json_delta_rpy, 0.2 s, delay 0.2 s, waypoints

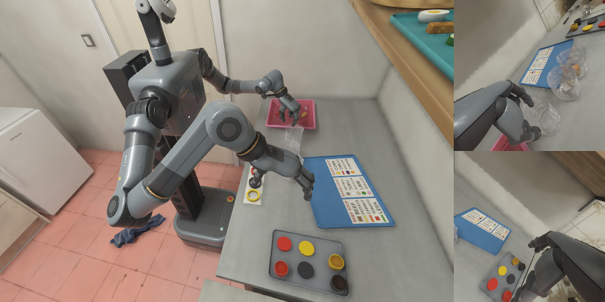R 500 -361 364, 1 1 -100, 100 8 1, 96, tips 17 -13 122, 29 106 123, 6 107 125, -18 107 121. L 512 199 140, 0 0 -100, -91 41 0, 25, tips 16 -18 124, 26 -75 125, 6 -44 75, -13 -40 66. Base. Camera 503 -676 780, -27 67 -69, 96 25 -13

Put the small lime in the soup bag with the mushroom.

{"right": {"position": {"x": 1.1, "y": 0.5, "z": -0.3}, "rotation": {"roll": -0.2, "pitch": -0.1, "yaw": -0.1}, "thumb": {"thumb_x": -0.1, "thumb_y": 0.1, "thumb_z": 0.0}}, "left": {"position": {"x": -15.0, "y": 114.1, "z": -9.3}, "rotation": {"roll": 0.6, "pitch": 0.0, "yaw": -0.6}, "thumb": {"thumb_x": 0.1, "thumb_y": 0.1, "thumb_z": 0.0}, "index": {"index_x": -0.5, "index_y": -0.1, "index_z": 0.0}, "middle": {"middle_x": 0.0, "middle_y": 0.1, "middle_z": -0.7}, "ring": {"ring_x": -0.2, "ring_y": 0.5, "ring_z": -0.6}}}
